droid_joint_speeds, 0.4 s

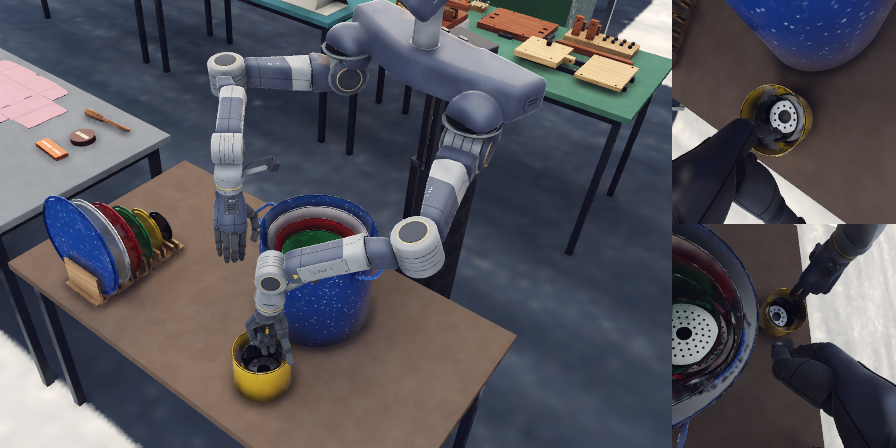R joints 30 86 -94 85 86 -76 -9, 485 -112 314, -18 -43 -88, 40 79 -47, 16, tips 51 86 77, 21 116 120, 4 118 123, -14 120 117, -30 109 99. L joints 23 76 -105 59 86 -66 -62, 557 176 187, 15 56 -82, 12 81 57, 96, tips 14 25 118, 21 -110 123, 4 -113 124, -10 -40 66, -21 -39 60. Torso joints 670. Base. Camera 1073 947 1345, -50 -58 -64, -79 62 5

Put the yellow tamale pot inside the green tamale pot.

[-0.76, -0.26, -0.15, -0.79, -0.06, 0.08, -0.27, 0.84, 0.000, 0.000, 0.000, 0.000, 0.000, 0.000, 0.000, 0.000, 0.000, 0.000, 0.000, 0.000, 0.000, 0.000, 0.000, -0.03, -0.01, 0.04, -0.15, 0.08, -0.08, -0.25, 0.00, 0.000, 0.000, 0.000, 0.000, 0.000, 0.000, 0.000, 0.000, 0.000, 0.000, 0.000, 0.000, 0.000, 0.000, 0.000, 0.000, 0.000, 0.000, 0.000]
